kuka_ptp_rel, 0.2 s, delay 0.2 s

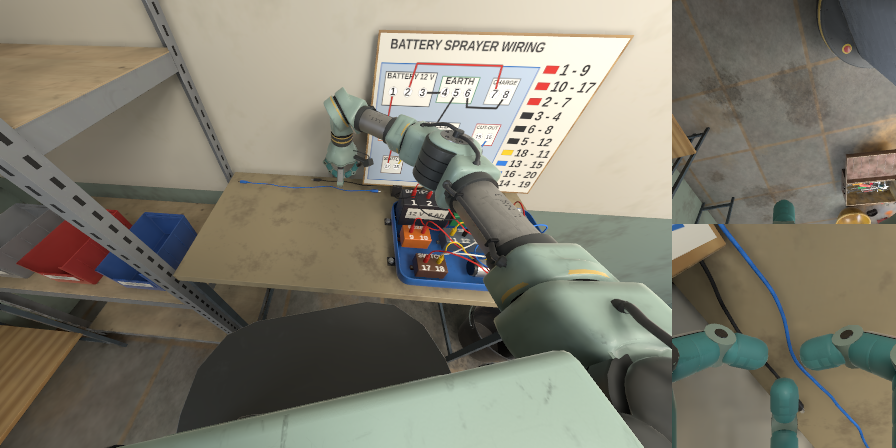R joints 85 12 -84 49 -136 103 79, 679 -132 56, 13 -4 -99, -26 96 -7, 23, tips 0 -19 133, 17 10 133, -16 10 132. L joints 167 79 -116 129 -121 165 -107, 220 384 326, 0 0 -100, 0 -100 0, 142, tips 0 82 147, 71 -41 147, -71 -41 147. Torso joints 351. Base. Head -10 50. Camera 101 -11 530, 63 -11 -77, -17 -99 0

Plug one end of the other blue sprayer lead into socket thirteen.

R: PTP_REL {A1 -1.89, A2 -1.07, A3 1.17, A4 -2.77, A5 -0.91, A6 -1.75, A7 5.92}
R: GRIP(22.4)
